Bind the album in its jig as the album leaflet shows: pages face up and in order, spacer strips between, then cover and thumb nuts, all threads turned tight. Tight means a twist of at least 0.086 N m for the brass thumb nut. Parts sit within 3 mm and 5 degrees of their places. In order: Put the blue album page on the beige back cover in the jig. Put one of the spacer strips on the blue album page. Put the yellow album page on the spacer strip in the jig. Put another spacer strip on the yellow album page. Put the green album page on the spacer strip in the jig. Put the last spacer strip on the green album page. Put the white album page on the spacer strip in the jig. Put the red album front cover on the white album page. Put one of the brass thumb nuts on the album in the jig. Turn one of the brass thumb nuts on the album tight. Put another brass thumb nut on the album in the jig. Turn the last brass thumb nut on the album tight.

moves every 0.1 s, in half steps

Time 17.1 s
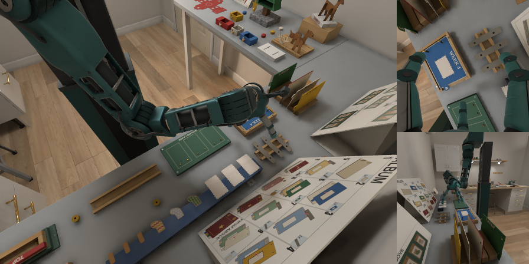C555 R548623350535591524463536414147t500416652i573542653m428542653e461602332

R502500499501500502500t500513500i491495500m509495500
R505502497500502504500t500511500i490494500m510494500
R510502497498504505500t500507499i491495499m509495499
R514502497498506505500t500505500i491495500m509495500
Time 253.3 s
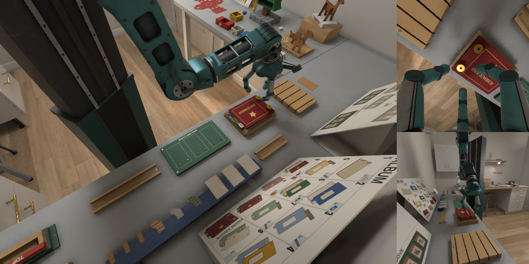C555 R558625385500600500430500429059t500462652i532519652m467519652e487576345

R446450462500470500500
R443460461500474500500
R453470468501480502500
R467482478499486503500
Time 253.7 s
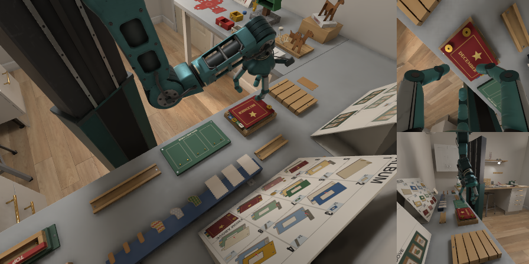C555 R548617378501600500442501419060t500462652i533519652m467519652e479578340

R483490488
hold
R499498498500500500500
R500500500
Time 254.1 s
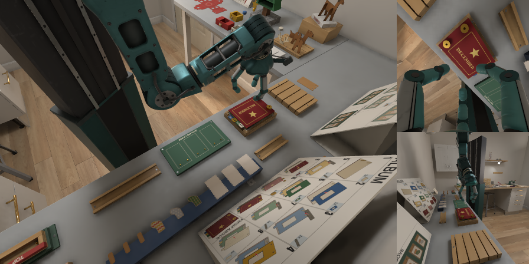C555 R546616377501600500444500417060t500462652i533519652m467519652e478578339

hold
hold
hold
hold
hold
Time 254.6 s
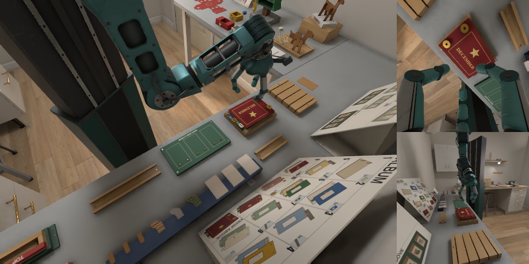C555 R546616377501600500444500417060t500462652i533519652m467519652e478578339

hold
hold
hold
hold
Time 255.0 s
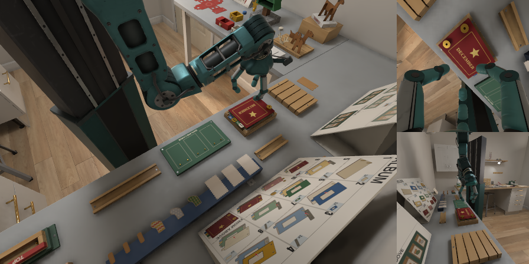C555 R546616377501600500444500417060t500462652i533519652m467519652e478578339

hold
hold
hold
hold
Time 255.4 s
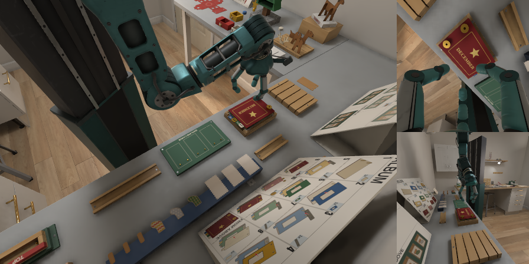C555 R546616377501600500444500417060t500462652i533519652m467519652e478578339

done
